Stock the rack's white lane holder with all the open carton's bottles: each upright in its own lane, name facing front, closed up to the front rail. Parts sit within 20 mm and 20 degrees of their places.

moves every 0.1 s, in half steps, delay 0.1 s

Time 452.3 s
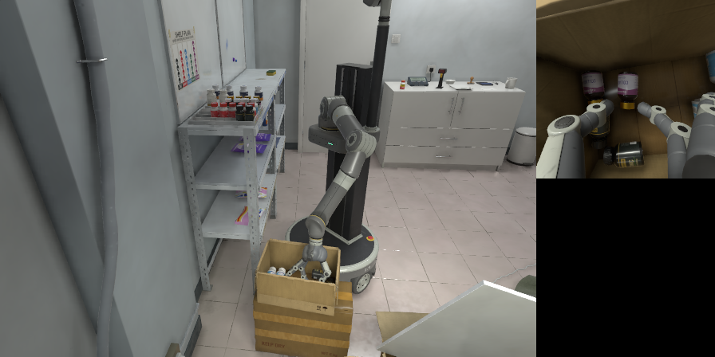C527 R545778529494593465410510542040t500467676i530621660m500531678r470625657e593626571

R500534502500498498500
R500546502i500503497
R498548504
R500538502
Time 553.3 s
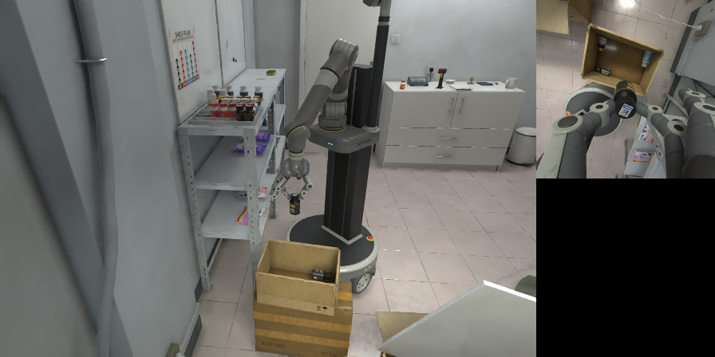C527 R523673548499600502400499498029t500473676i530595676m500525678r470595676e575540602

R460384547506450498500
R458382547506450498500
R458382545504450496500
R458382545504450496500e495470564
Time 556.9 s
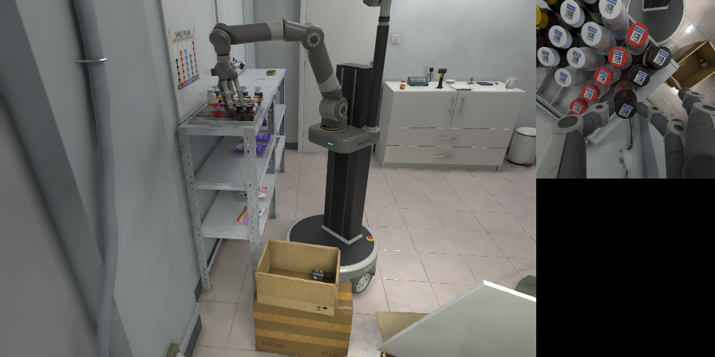C527 R449591635500599512552510415029t500473676i530595676m500525678r470595676e546525642

R501514492
R499512488498500500500
R500514496494500502500
R502514506488500501500
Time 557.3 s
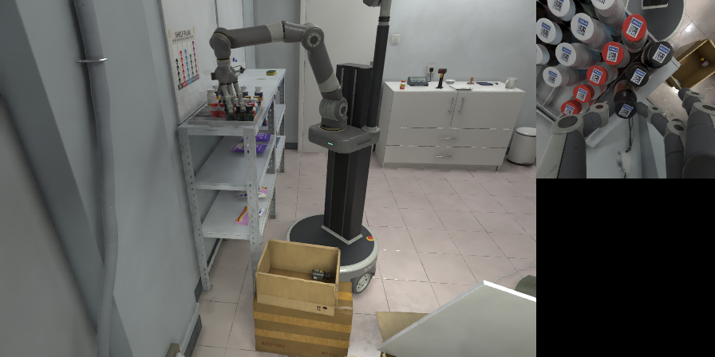C527 R449595633500599511552510415029t500473676i530595676m500525678r470595676e546525642

R507514519482500503500
R506512523478500504500
R507508519484500503500
R503504510492500501500
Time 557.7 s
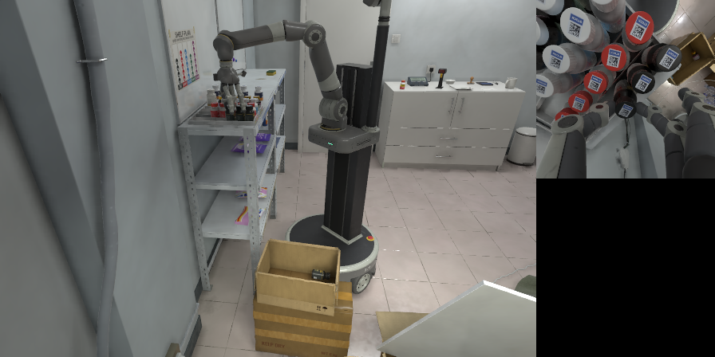C527 R450598636498600498552499415029t500473676i530595676m500525678r470595676e549523647

R502504502
hold
hold
hold
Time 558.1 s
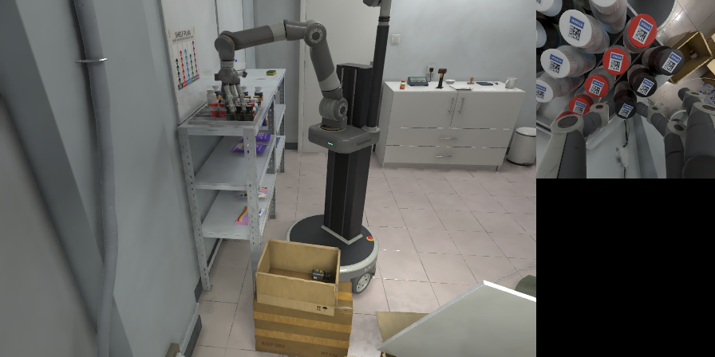C527 R450599637498600496552498415029t500473676i530595676m500525678r470595676e550522649

hold
Rt500506498m500491497r500499500
Rt500502499m500497499r500499500
Rt500499500m500501500r500501500
Rt500498500m500502500r500501500
Rt500497500m500503500
Rt500496500m500503500
hold
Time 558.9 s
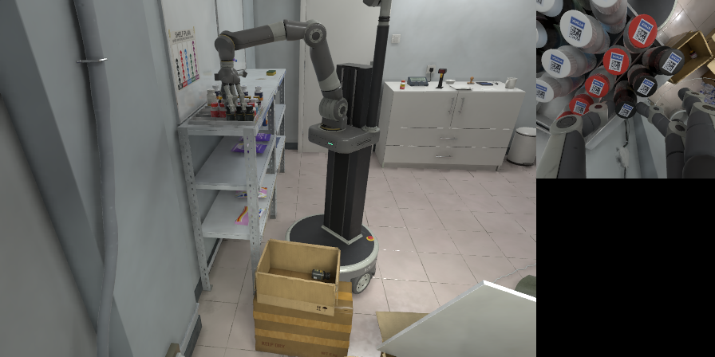C527 R450599637498600496552498415034t500470676i530595676m500528678r470596676e550522649

Ri500511494m500502500r500511494
R500496500i500517491r500517490
R500474500i500517490r500517490
R502448496i500516489r500516489
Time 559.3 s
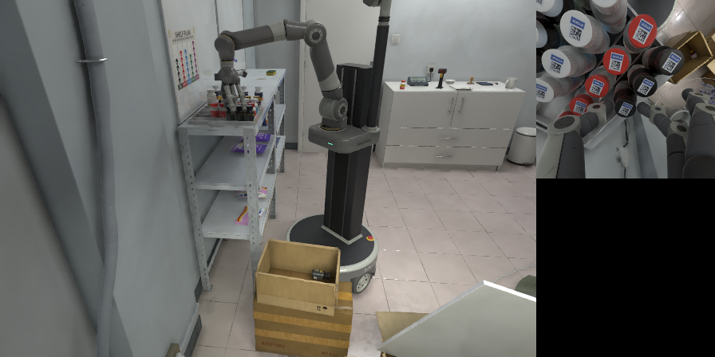C527 R450598637498600496552498415039t500467676i530603672m500530678r470604672e550522649

R516442477500498500500i500514489r500513490
R534450453502494502500i500511491r500510492
R554472422502490504500r500506495
R570494401504488506500i500503497
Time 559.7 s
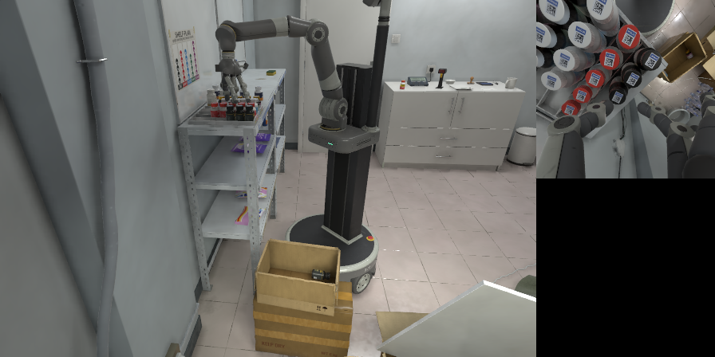C527 R453587632497600496554499416040t500467676i530621660m500530678r470621660e553521650

R577504394504486506500i500502499
R577506392504486506500r500501499
R577512396504486506500
R574522398504486504500
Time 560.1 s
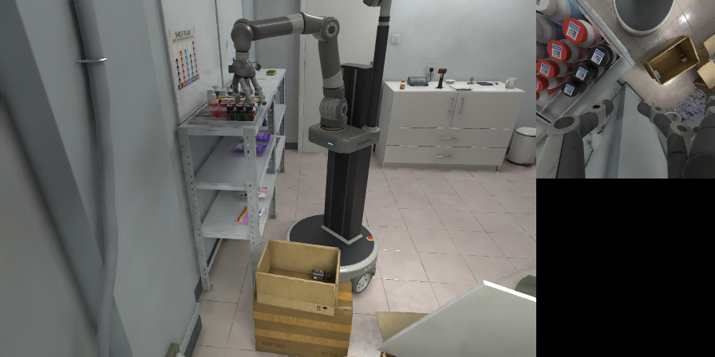C527 R469587610492600498562504422040t500467676i530626656m500530678r470624658e564518653

R572538401504486504500
R568556407504486506500
R565570413502486506500
R561578417502486506500
